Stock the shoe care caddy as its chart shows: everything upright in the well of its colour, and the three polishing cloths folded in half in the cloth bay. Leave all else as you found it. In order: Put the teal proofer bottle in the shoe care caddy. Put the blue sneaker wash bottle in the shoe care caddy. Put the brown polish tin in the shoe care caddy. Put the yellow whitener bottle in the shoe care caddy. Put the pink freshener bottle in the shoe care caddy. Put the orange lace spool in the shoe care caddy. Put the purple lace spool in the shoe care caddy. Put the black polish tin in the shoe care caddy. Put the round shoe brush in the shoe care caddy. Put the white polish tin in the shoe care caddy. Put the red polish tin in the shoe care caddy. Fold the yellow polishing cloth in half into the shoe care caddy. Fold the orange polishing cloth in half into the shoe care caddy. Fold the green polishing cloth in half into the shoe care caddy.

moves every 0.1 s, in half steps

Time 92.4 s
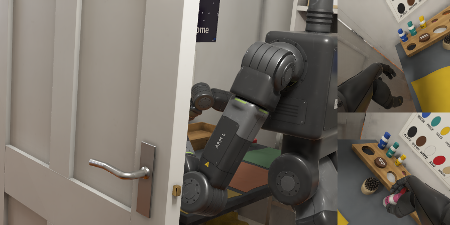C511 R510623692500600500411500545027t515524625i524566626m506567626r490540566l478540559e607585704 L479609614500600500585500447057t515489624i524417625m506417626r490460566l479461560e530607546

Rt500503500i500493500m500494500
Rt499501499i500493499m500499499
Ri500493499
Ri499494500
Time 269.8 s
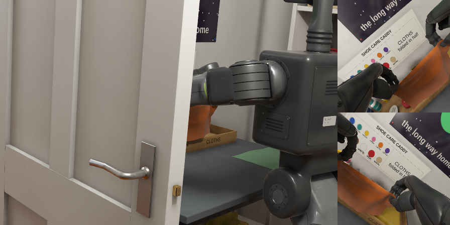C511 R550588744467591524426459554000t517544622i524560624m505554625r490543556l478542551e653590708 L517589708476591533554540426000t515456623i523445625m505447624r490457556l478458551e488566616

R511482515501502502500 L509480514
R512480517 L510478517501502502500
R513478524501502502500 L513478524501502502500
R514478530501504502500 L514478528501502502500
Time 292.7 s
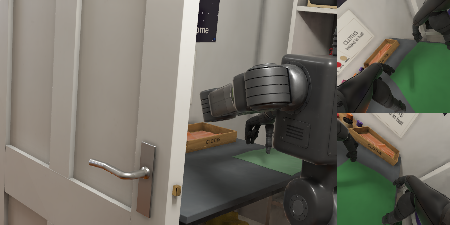C511 R624618744497600503435496576090t515494624i524599625m506599625r490540566l478539560e687600669 L592618711498600504548504412090t515506625i524401626m506401625r490460566l479461560e544571634

R529522488495498495500 L534524485495496497500
R523528491 L524530487497498497500e522510501
R514528493 L514530491
R506528493 L507528496
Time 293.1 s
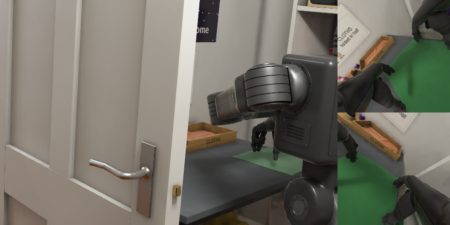C511 R629624742500600501434499575090t515494624i524599625m506599625r490540566l478539560e691600666 L597624709500600501549501413090t515506625i524401626m506401625r490460566l479461560e548573634

R501522494 L503524497
R501518496 L501518496
R500514498 L499512498
L499506498
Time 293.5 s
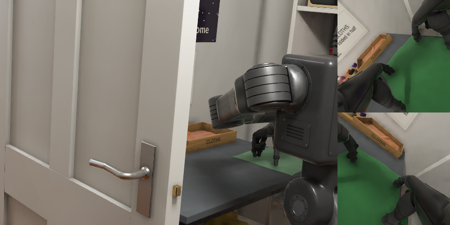C511 R629628742500600501434499575090t515494624i524599625m506599625r490540566l478539560e691601665 L598628708500600501549501413090t515506625i524401626m506401625r490460566l479461560e549575634

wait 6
R499498498 L499496496
hold
hold
hold
R499498498 L499500498
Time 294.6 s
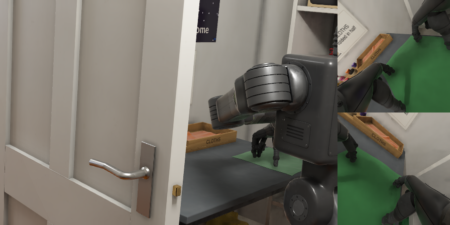C511 R629628742500600501434499575090t515494624i524599625m506599625r490540566l478539560e691602665 L598628708500600501549501413090t515506625i524401626m506401625r490460566l479461560e549575634

R499502498 L498502500
R499506498 L500506500
R500508498 L500508498
R500506498 L500508498
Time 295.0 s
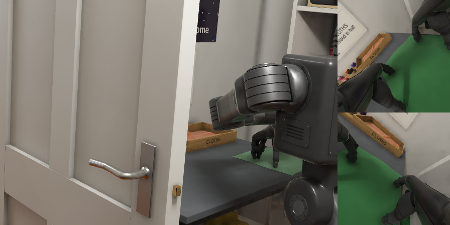C511 R629630742500600501434499575090t515494624i524599625m506599625r490540566l478539560e691602664 L598630708500600501549501413090t515506625i524401626m506401625r490460566l479461560e550576633

R499506498 L499506498
R499504498
R499502498 L499502498
hold
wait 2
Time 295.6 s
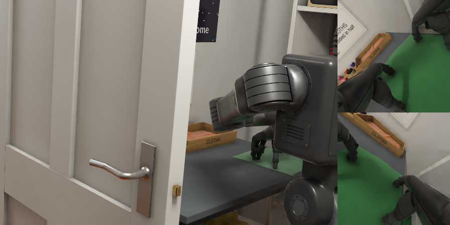C511 R629631742500600501434499575090t515494624i524599625m506599625r490540566l478539560e691602664 L598631709500600501549501413090t515506624i524401626m506401625r490460566l479461560e550577633

hold
Rt500506500i500494500m500494500 Lt500495500i500504500m500505500
Rt500511500i500489500m500489500 Lt500489500i500510500m500511500
Rt500512500i500488500m500488500 Lt500488500i500510500m500512500
Rt500512500i500489500m500488500 Lt500488500i500510499m500512500
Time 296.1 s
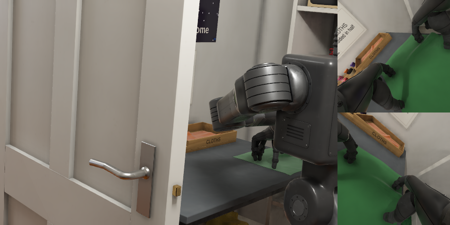C511 R629631742500600501434499575071t515503624i524587625m506590625r490540566l478539560e691602664 L598631709500600501549501413073t515498624i524411626m506409625r490460566l479461560e550577633

Rt500511500i500495500m500494500 Li500503500m500507500
Rt500506500i500495500m500495500 Lm500503500r500500499
Rt501505500m500495500 Lt501489500i500503500m500505499r500500497l500500497
Rt501505500 Lt501487500i499506500m500506499
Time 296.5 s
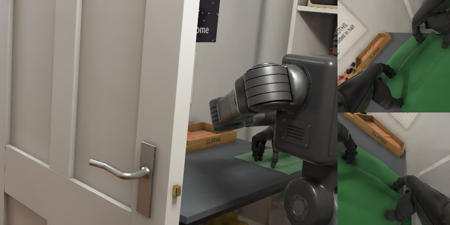C511 R629631742500600501434499575060t515508624i524582625m506584625r490540566l478539560e691602664 L598631708500600501549501413063t515493624i524414626m506415625r490460565l479460558e550577633

Rm500498500 Lr500500497
Rt501510500i500496500m500496500r500501498l501500498 L498500500t501488500i500505500m500505500r500500497l501499498
Rt501513499i500494499m500495499r500500497 Lt501489499i500505499m500505500r500500497l501499498
Rl501500497 Lt501490499i500505499m500505500r500500497l501499498
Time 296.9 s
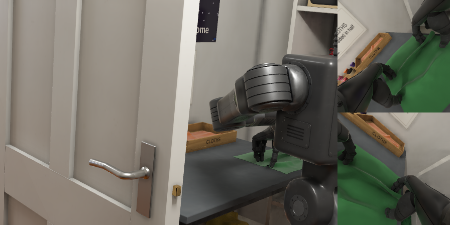C511 R629631742500600501434499575048t515515624i524577625m506579625r490540564l479539558e691602664 L598631708500600501549501413047t515483624i523421625m506422624r490460561l479460555e550577633

Rt500510499i500495499m500495499r500500497 Li500504500m500504500r500500497l500500498
Rt500505500i500497500r500500497l501500498 Lt500496500i500503500m500503500l500500498
Rt500502500l500500498 Lt500498500r500499498
Rm500499501r500501498l500500498 Lr500498500
Rl500501499 Lt500499500m500501501r500499501l500500501
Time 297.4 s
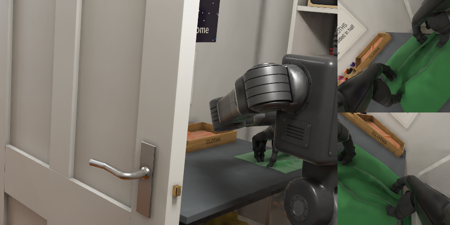C511 R629631742500600501434499575041t515519624i524573625m506576624r490540561l479539555e691602664 L598631708500600501549501413041t515481624i523425625m506425624r490459559l479459553e550577633

Rt500500501r500501500 Lr500499503l500501502
Rr500500502l500500501 Lt500499500r500500503l500501503
Rl500499502 Lr500500503l500501503
Rt500501500i500499501m500499500r500500503l500499502
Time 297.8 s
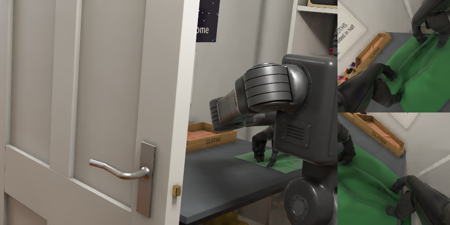C511 R629631742500600501434499575041t515518625i524573625m506576625r490541562l478539556e690602664 L598631709500600501549501413041t515481624i523425625m506426625r490459562l478461556e550577633

Rr500500502l500500502 Lr500501502l500500502
Rr500500502 Lt500499500
Ri500499500m500499500
Rl501500501 Lr500500501
hold
Rr500500501 Lt499500500l501500501
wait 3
Rt500505499i500497499m500498499 Lt500496499i500502500m500502499
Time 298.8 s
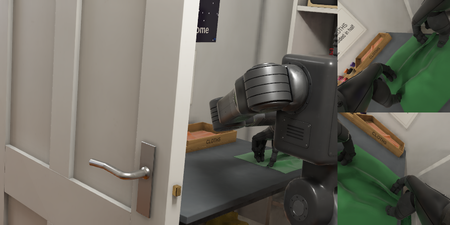C511 R629631742500600501434499575039t515518624i524572626m506574625r490541565l479540558e690602664 L598631709500600501549501413041t515481624i523425625m506426625r491460565l479461559e550577633

Rt500510499i500495499m500496499r500500497l500500498 L498500500498500500500t501491499i500505500m500504499r499500498l500500498
R498500500t500512498i500495499m500495499 L496498499496500499500t501489499i500505500r500500497
R496500501l500500497 L495496503497500497500i500504500m500504500l500500497
R493500503t501509499i499496500m500496500r500500497 L495496503497500497500t500493499i500505500m500504500r500500497
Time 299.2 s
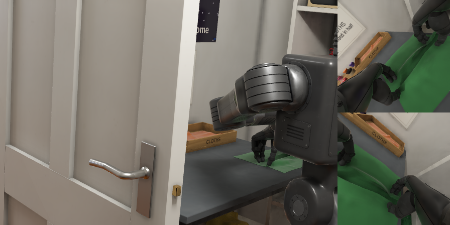C511 R629631742500600501434499575025t515528623i524567624m506569624r490541562l479540556e690602664 L597631709501600499549498413026t516471623i523430625m506431624r490460562l479460556e550576633

R493498503t500504500l501501498 L492494506497500497500t500495499i500505499m500504499r500500497l501499498
R496496501t500502500i500499500r500500497l501501498 L490494506496500499500t499498500i500503500m500503500l501499498
R496496501500500500500r500501498l500501498 L490496508t499501501r500499497l500499498
R496496501t500500501i501500500 L492498506t499503501m500500501r499499499
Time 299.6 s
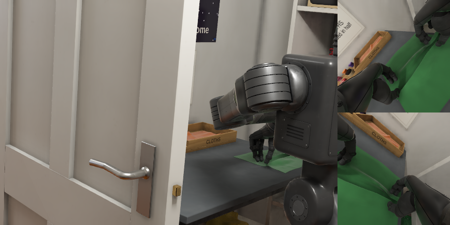C511 R628631743500600501434499575021t515530623i523565624m506567624r490541559l479541553e690602665 L596630711502600496549496413021t515469623i523434625m506434624r490459559l479459554e550576634

R496494501t500498501r500501501l500500501 L495498505
Ri500500501m500500501r500500502l500499502 L496496501r500500502l500501501
Rt500499500r500499503l500499503 Lr500500503l500501502
Rr500499503 Lt500501500r500500503l501501503
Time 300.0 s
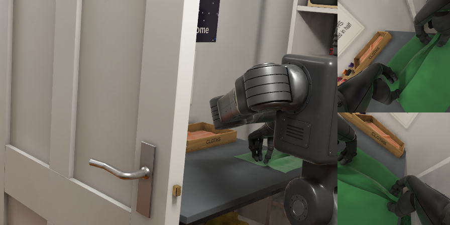C511 R628631743500600501434499575023t515528624i523565625m506567625r490541561l478540556e689602665 L595630711502600496549496413023t515471624i523434625m506434625r490459561l478460555e550575634

Ri500499500m500499500l501500502 Lr500500503
Rr500500502 Ll501500502
Rl500500502 Lr500500502
L499496498t500501500l500500501
Rr500500501 L501492496l500500501
R500498498498500500500 L501488494502500500500r500500501
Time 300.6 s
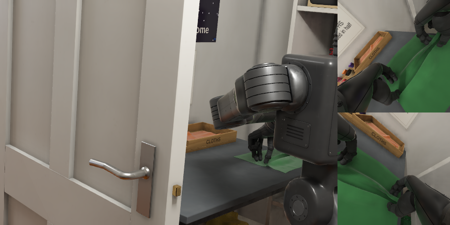C511 R628631743500600501434499575022t515528624i524564625m506566625r490541564l478540558e689602665 L595630711502600496549496413024t515472624i523434625m506434625r490459564l479460558e550575634

L502488492504500501500
R499498498499500498500 L500494492t500505501i500495501m500495501r500500502l500500502
L502498492
R499498498 Lm500496500
